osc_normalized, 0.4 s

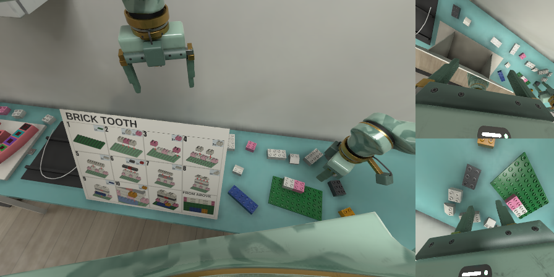R 290 -409 70, 0 0 -100, -54 84 0, 48. L 464 36 326, 0 0 -100, 0 -100 0, 110. Base. Head -9 57. Camera 115 -11 622, 53 -8 -84, -15 -99 0

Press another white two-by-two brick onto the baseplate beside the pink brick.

[0.092, -0.371, -0.071, 0.009, -0.007, -0.626, 0.12, 0.000, 0.000, 0.000, 0.000, 0.000, 0.000, -1.00, 0.000, 0.000, 0.000, 0.000, 0.000]
